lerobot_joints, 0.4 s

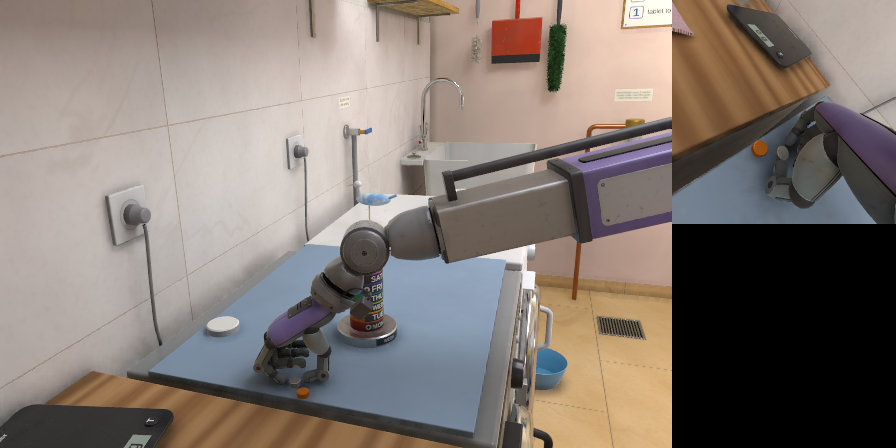R joints -33 77 150 6 -41 -10, 640 420 859, 0 0 -100, 77 64 0, 9, tips 17 28 104, 18 67 105, 6 37 87, -9 31 78, -18 32 70. Torso joints 699. Base. Camera 162 930 1307, 58 -76 -28, -80 -60 -4
{"j1.pos": -33.2, "j2.pos": 77.3, "j3.pos": 149.5, "j4.pos": 6.3, "j5.pos": -40.7, "j6.pos": -9.8, "grip.pos": 10, "thumb_x.pos": 17.3, "thumb_y.pos": 28.0, "thumb_z.pos": 104.0, "index_x.pos": 17.7, "index_y.pos": 67.2, "index_z.pos": 105.3, "middle_x.pos": 6.2, "middle_y.pos": 36.7, "middle_z.pos": 86.9, "ring_x.pos": -8.5, "ring_y.pos": 31.3, "ring_z.pos": 78.4, "little_x.pos": -18.5, "little_y.pos": 32.1, "little_z.pos": 70.5, "t1.pos": 699.1, "forward.pos": 0.0, "left.pos": 0.0, "turn_left.pos": 0.0}

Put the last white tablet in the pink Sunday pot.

{"j1.pos": -33.2, "j2.pos": 76.9, "j3.pos": 151.0, "j4.pos": 6.3, "j5.pos": -40.3, "j6.pos": -9.9, "grip.pos": 6, "thumb_x.pos": 17.3, "thumb_y.pos": 32.0, "thumb_z.pos": 104.0, "index_x.pos": 17.9, "index_y.pos": 63.8, "index_z.pos": 105.3, "middle_x.pos": 6.1, "middle_y.pos": 37.0, "middle_z.pos": 86.5, "ring_x.pos": -8.6, "ring_y.pos": 31.5, "ring_z.pos": 77.2, "little_x.pos": -18.3, "little_y.pos": 32.3, "little_z.pos": 71.3, "t1.pos": 699.1, "forward.pos": 0.0, "left.pos": 0.2, "turn_left.pos": 0.0}
